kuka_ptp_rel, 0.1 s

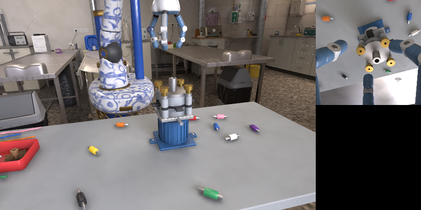R joints -48 10 -27 91 4 80 -18, 437 175 1109, 0 0 -100, 78 63 0, 70, tips 0 -43 147, 37 21 146, -37 21 146. Torso joints 495. Base. Camera 1085 -8 1160, -91 21 -36, 23 97 -3

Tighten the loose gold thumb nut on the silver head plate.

PTP_REL {A1 0.29, A2 -0.21, A3 0.67, A4 -0.01, A5 -0.01, A6 0.41, A7 -4.38}
GRIP(69.9)
